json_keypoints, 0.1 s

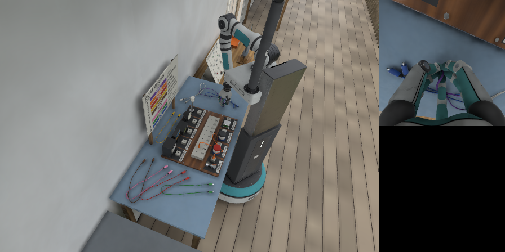R 285 63 846, -3 8 -100, 100 9 -3, 5, tips 0 -11 145, 11 -4 145, 7 8 145, -6 9 145, -11 -4 146. Base. Camera -788 1059 2196, 55 -35 -76, -49 -87 4
{"arm": {"points": [289.1, 53.9, 965.1, 272.4, 61.8, 845.9, 297.7, 64.2, 845.2], "thumb": [0.0, -10.9, 145.5], "index": [11.0, -3.8, 145.5], "middle": [7.0, 7.6, 145.2], "ring": [-6.1, 9.0, 145.0], "little": [-11.1, -3.7, 145.5]}, "base": [0.0, 0.0, 0.000]}

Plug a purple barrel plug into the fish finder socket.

{"arm": {"points": [288.5, 54.6, 964.0, 275.2, 61.4, 844.5, 295.1, 63.2, 844.1], "thumb": [0.0, -9.5, 144.6], "index": [6.3, -1.9, 142.9], "middle": [3.9, 5.2, 143.3], "ring": [-4.8, 6.5, 143.5], "little": [-6.7, -2.5, 143.2]}, "base": [0.1, -0.1, 0.000]}
